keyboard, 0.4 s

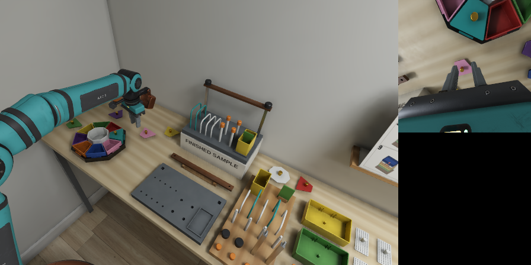R -256 671 773, -1 100 0, -75 -1 66, 31. Base. Camera 764, 5 68 73, 100 -7 0

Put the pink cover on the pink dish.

> d23 f21 w10 e6 z5
